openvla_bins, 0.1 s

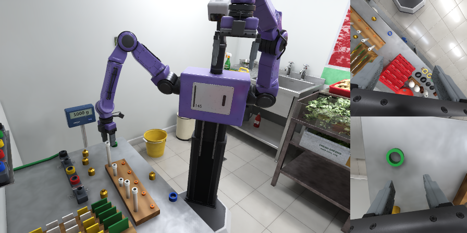R -363 136 1137, -4 90 44, 81 29 -52, 56. L 171 -160 615, -4 89 45, 96 16 -23, 94. Base. Camera 704, 4 -89 -44

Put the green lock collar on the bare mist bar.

130 125 136 128 128 128 152 128 128 128 128 128 128 255 128 128 128
